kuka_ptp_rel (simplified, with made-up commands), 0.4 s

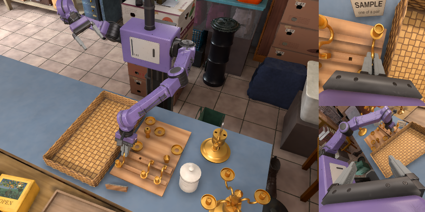R joints 142 68 79 110 120 88 -34, 399 -153 434, 17 74 -66, 88 -41 -24, 94. L joints 97 16 68 45 79 79 6, 721 176 74, 27 0 -96, -1 -100 0, 8. Torso joints 831. Base. Camera 1272 596 1101, -64 -28 -72, -40 92 1

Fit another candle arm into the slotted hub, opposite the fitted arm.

R: PTP_REL {A1 0.08, A2 0.16, A3 0.03, A4 0.13, A5 -0.01, A6 0.06, A7 0.02}
L: PTP_REL {A1 3.07, A2 -0.29, A3 -0.01, A4 -0.40, A5 0.37, A6 3.49, A7 -1.96}
L: GRIP(0.0)
